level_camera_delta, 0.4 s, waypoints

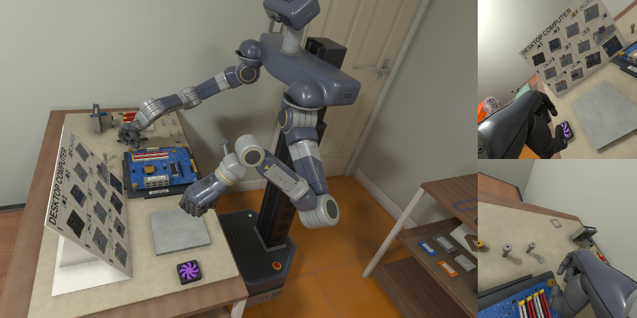R -355 734 1020, 0 100 0, -87 0 49, 9, tips 17 30 107, 18 65 108, 6 43 74, -10 40 66, -21 39 59. L -28 616 582, 0 100 0, 94 0 35, 10, tips 18 -29 107, 17 -64 108, 6 -44 74, -10 -40 66, -22 -39 59. Base. Camera 797, 8 58 81, 99 -14 0

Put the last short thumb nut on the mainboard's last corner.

R464495434500445500505t500496500i499503500m500500500r500500500l500500500 L500500500500500500501t500500500i500500500m500500500r500500500l500500500 B500500500
